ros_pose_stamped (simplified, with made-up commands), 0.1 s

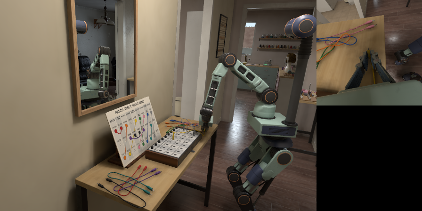R 399 -99 824, -8 -70 -71, -99 13 -1, 11. Base. Camera 622 1502 1450, 8 -96 -28, -99 -9 3
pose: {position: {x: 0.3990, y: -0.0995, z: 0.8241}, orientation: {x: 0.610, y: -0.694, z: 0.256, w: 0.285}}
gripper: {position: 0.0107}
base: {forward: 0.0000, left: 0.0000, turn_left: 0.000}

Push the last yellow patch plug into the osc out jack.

pose: {position: {x: 0.4004, y: -0.0961, z: 0.8474}, orientation: {x: 0.605, y: -0.703, z: 0.247, w: 0.281}}
gripper: {position: 0.0000}
base: {forward: -0.0001, left: 0.0002, turn_left: 0.000}
